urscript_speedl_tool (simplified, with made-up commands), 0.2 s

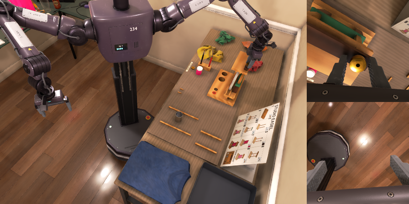R -436 841 574, 0 100 0, -95 0 -30, 110. L 628 874 981, 1 100 -1, -8 -1 -100, 37. Base. Camera 2000, 3 80 61, 100 -3 0

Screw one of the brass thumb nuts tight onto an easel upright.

right: speedl(in_tool([0.000, 0.000, 0.000, 0.00, 0.00, 0.00]), a=5)
right: rq_move(0)
left: speedl(in_tool([-0.001, 0.000, -0.001, -0.04, 0.03, -2.01]), a=5)
left: rq_move(170)
set_base([0.000, 0.000, 0.00])
